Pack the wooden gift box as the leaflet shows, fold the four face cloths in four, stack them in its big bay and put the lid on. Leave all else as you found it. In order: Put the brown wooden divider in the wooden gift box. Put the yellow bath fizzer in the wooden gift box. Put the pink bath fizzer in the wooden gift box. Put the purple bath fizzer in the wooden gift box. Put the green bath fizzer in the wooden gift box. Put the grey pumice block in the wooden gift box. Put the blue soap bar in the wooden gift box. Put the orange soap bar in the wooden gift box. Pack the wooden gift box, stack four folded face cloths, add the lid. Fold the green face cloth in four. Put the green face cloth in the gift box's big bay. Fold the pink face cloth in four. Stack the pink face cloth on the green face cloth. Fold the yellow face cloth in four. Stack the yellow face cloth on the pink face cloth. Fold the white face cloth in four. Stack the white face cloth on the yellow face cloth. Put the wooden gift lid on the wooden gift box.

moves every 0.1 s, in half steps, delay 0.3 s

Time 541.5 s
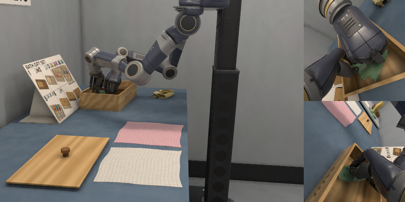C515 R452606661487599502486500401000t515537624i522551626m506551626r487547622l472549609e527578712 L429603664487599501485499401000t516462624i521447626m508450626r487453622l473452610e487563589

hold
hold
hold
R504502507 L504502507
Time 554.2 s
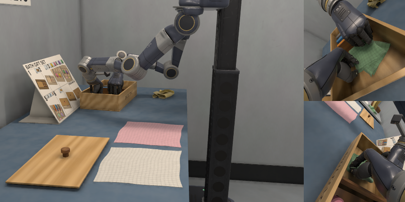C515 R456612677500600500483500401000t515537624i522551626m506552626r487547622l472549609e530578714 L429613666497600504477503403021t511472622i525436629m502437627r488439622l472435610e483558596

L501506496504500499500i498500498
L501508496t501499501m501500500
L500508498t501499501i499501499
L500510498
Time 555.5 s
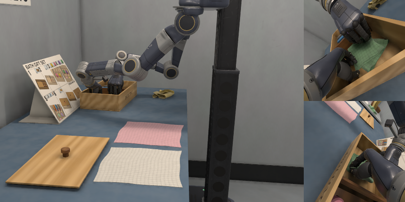C515 R456612677500600500483500401000t515537624i522551626m506552626r487547622l472549609e530578714 L428616665497599512476511403024t514473625i521434625m504433625r488433622l473431609e484559595

hold
hold
hold
L502504500498500501500
L504504501494500500500
L504502501494500500500
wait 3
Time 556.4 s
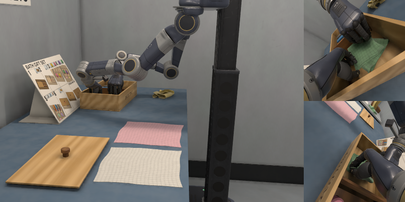C515 R456612677500600500483500401000t515537624i522551626m506552626r487547622l472549609e530578714 L428616665497600509476508403024t515473624i521434625m504433625r488433622l473431609e484559596

hold
Li500499501
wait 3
Lt500499500i500502500r500501500
L501502502t500495500i500506500m500505500r500505500l500505500
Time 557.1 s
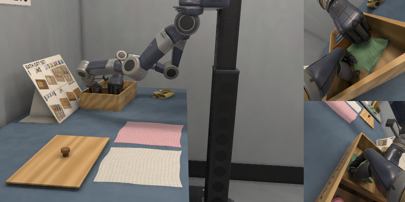C515 R456612677500600500483500401000t515537624i522551626m506552626r487547622l472549609e530578714 L428616665497600508476507403024t515472625i521434626m504433625r488433622l473431609e484559596

L503502505i500507500
L503502505t500495500i500507499m500505500r500505500
L503502505t500495500i500507499m500505500r500505500l500504500
L502502507t500495500i500507499m500505500r500505500l500504500
L502502507t500495500m500505500r500505500l500504500
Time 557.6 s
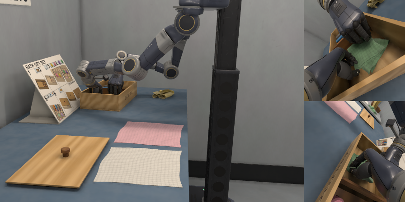C515 R456612677500600500483500401000t515537624i522551626m506552626r487547622l472549609e530578714 L428616665497600508476507403017t515469625i521438626m504437625r488437622l473434609e484559596

L503502505t500495500i500505500m500505500r500505500l500504500
L503502505t500495500i500505500m500505500r500505500l500504500
Lt500494500i500505500m500505500r500505500l500504500
Lt500493499i500505499m500505500r500505500l500504500
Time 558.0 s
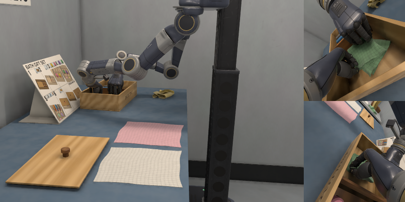C515 R456612677500600500483500401000t515537624i522551626m506552626r487547622l472549609e530578714 L428616667497600508476507403005t515464625i521445625m504443625r488443622l473439609e483558597

Lt500492499i500505499m500505500r500505500l500504500
Lt500495498i500503499m500501499r500504500l500506500
Lt501482493i499510496m501504497l500506500
Lt503469486i498517493m501507496
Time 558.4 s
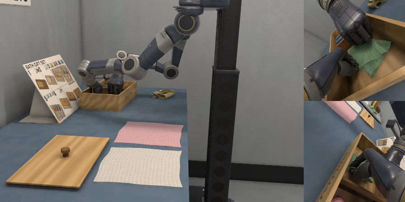C515 R456612677500600500483500401000t515537624i522551626m506552626r487547622l472549609e530578714 L428616668497600508476507403000t515462626i521448626m504448626r488449622l473444609e483558597

Lt505460480i497521490m501509496
Li498521490
hold
hold
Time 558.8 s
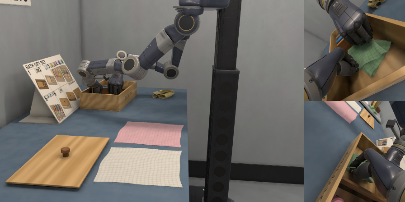C515 R456612677500600500483500401000t515537624i522551626m506552626r487547622l472549609e530578714 L428616668497600508476507403000t514460625i521450625m504452624r488453622l473451609e483558597

hold
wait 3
L504498499498498501500
L504494499496496501500
L505490497493496502500
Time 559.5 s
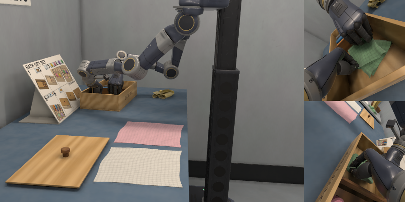C515 R456612677500600500483500401000t515537624i522551626m506552626r487547622l472549609e530578714 L428616668497600508476507403000t513454624i522451625m504452624r488453622l473451609e483558597

L505486495493494502500
L505488495493494502500
L503492497
L500496498498498501500
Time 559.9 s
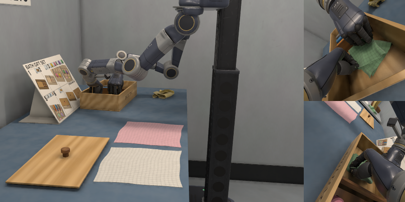C515 R456612677500600500483500401000t515537624i522551626m506552626r487547622l472549609e530578714 L429615667495600504479503402000t513453624i522451625m504452624r488453622l473451609e484559596

hold
L502500500500500500500
hold
hold
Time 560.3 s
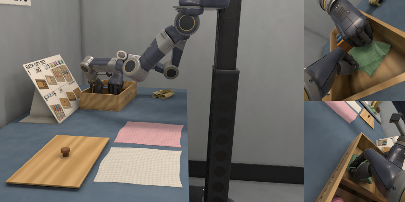C515 R456612677500600500483500401000t515537624i522551626m506552626r487547622l472549609e530578714 L429613666494600501481500402000t513453624i522451625m504452624r488453622l473451609e485560595

hold
L503498497498496500500e498498491
L506498493494492500500
L509496488489486501500
L510496484486482498500
L512496485486482498500
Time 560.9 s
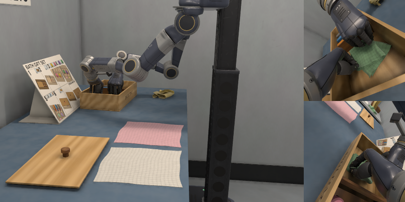C515 R456612677500600500483500401000t515537624i522551626m506552626r487547622l472549609e530578714 L429613666495600500483499402000t513453624i522451625m504452624r488453622l473451609e484560594

L512496486485482500500
L512498486486482498500
L514502487488482497500
L514504487489482495500
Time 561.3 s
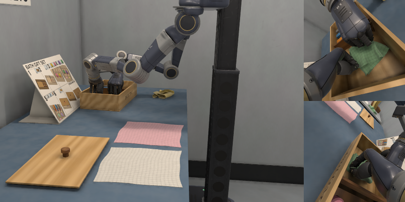C515 R456612677500600500483500401000t515537624i522551626m506552626r487547622l472549609e530578714 L432612663496599489496489401000t513454624i522451625m504452624r488453622l473451609e486562591

L514504487489482495500
L511504488492486498500
L508504492494490499500
L505502495496494499500
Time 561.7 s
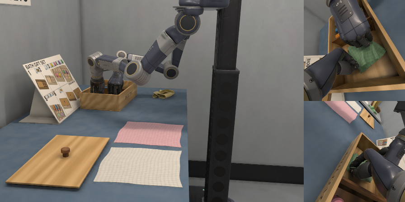C515 R456612677500600500483500401000t515537624i522551626m506552626r487547622l472549609e530578714 L434612660500598480508481402000t513454624i522451625m504452624r488453622l473451609e487562590

hold
hold
hold
hold
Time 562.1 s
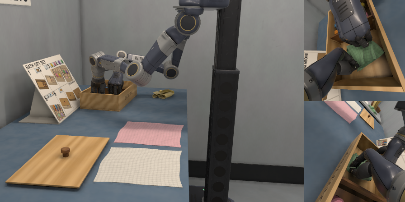C515 R456612677500600500483500401000t515537624i522551626m506551626r487547622l472549609e530578714 L436612658503597476516476404000t513454624i522451625m504452624r488453622l473451609e488563590

R500498498500494500500
R501496496498488500500 L500500498
R499492496496480501500 L499502498
R499490496496474501500 L497502497
R499492498498474501500 L498504500498500500500
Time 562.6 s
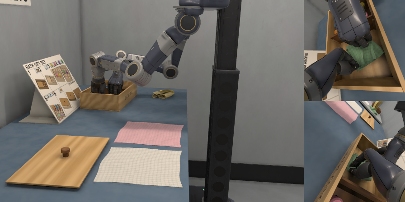C515 R456612677500600500487500401000t515537624i522551626m506551626r487547622l472549609e529578715 L436612658503597476516476404000t513454624i522451625m504452624r488453622l473451609e488563590

R499500498500474500500 L498506500
R500508502502474500500 L500508498496500499500
R499512504504476501500 L500506498
R499512504504482501500 L500506500498500500500
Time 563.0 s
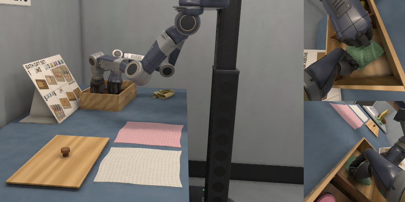C515 R455610676500600497505497400000t515537624i522551626m506551626r487547622l472549609e524575717 L435613657504597475516475405000t513454624i522451625m504452624r488453622l473451609e487563590

R499510504502488500500
R500506500500492500500 L500502500
hold
hold
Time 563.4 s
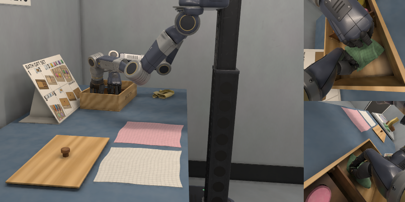C515 R455612677500600500521500402000t515537624i523551626m506551626r487547622l472549609e519573719 L434614657505596473515473405000t513454624i522451625m504452624r488453622l473451609e487562591

hold
R502502500
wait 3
Rt504532485i497482492m499491495r500501500l500502500 Lt506472485i497517492m500506497r500499500l499499500
R502500499t502518493i498494497m498499497r500507500l499506500 Lt504488494i498506497m500498499r499493500l499494501
Rt500501499i499508500m498508499r500510500l499512501 Lt502508500i499492500m500492500r500488500l499486501
Rt500494500i500512500m498511500r500513500l500513500 Lt502516501i501488500m500487501l500486500
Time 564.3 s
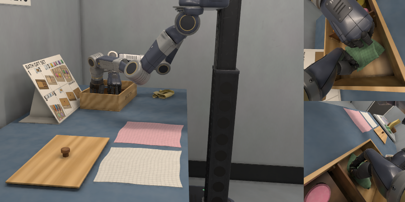C515 R455613677500600500523500403000t515537624i522551626m506551626r487547622l472549609e518572719 L434614657505596473515473405000t513454624i522451625m504452624r488453622l473451609e487562591

Rt500492501i500512500m499510501r500510500 Lt503519502i500484501m500490501r500491500
Rt500492501i500507499m500505500l501505499 Lt502515501i499490499m500493501
Rt500497500i500501499m500501500 Lt500504500i499497499
Ri500498500 Lt500499500i500502500
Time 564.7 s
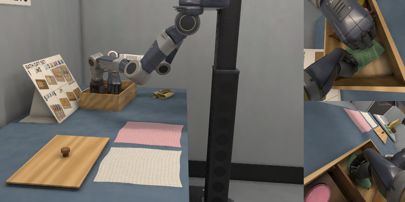C515 R455613677500600500523500403013t515534624i521562626m504562625r487560622l472562609e518572719 L434614657505596473515473405011t515466624i522439626m504440625r488441622l472437609e487562591

Rt500501500i500498500l500501500 Lr500499500
hold
R501500496
hold
